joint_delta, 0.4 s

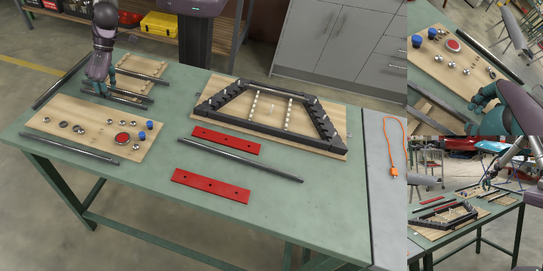R joints 28 50 24 97 -66 11 46, 609 -63 911, -10 0 -99, 99 0 -10, 19, tips 15 30 125, 24 64 125, 7 64 125, -10 40 66, -21 39 60. Torso joints 760. Base. Camera 1174 442 1525, -61 -17 -77, -32 95 4

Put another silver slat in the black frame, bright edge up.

R446522427490480451547501t500500500i500500500m500500500r500500500l500500499 B500500500
